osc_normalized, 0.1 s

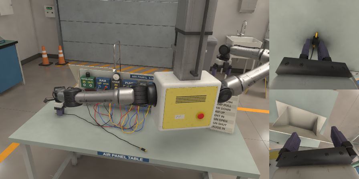R 326 -402 328, 0 0 -100, 0 -100 0, 94. L 438 738 15, 2 10 -100, 98 -22 0, 26. Base. Camera -921 420 828, 89 -15 -43, -15 -99 3

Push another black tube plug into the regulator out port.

[0.000, 0.000, 0.000, 0.000, 0.000, 0.000, -1.00, -0.001, 0.001, -0.006, 0.000, 0.000, 0.000, 1.00, 0.000, 0.000, 0.000]
